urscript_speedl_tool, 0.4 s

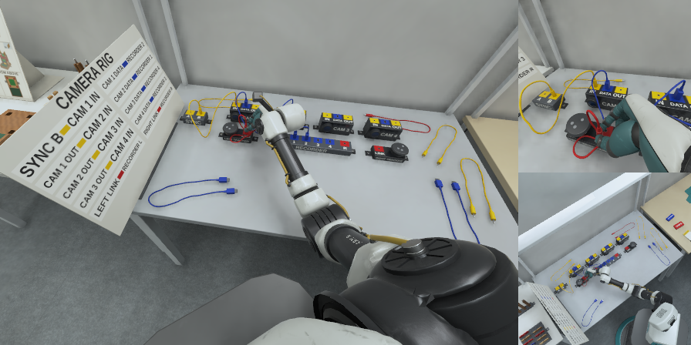R -25 549 620, -64 77 8, 14 1 99, 0, tips 15 35 125, 16 56 126, 7 45 63, -10 43 56, -22 42 51. Base. Head -29 50. Camera 1403, 2 80 60, 100 -3 0

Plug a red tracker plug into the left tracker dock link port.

speedl(in_tool([0.010, 0.056, -0.007, 0.00, 0.00, 0.00]), a=5)
rq_move(254)
set_thumb([-0.001, -0.012, 0.008])
set_index([-0.001, 0.013, 0.007])
set_middle([0.000, 0.000, 0.000])
set_ring([0.000, 0.000, 0.000])
set_little([-0.001, 0.000, -0.003])
set_base([0.000, 0.000, 0.000])
set_head([0.00, 0.00])
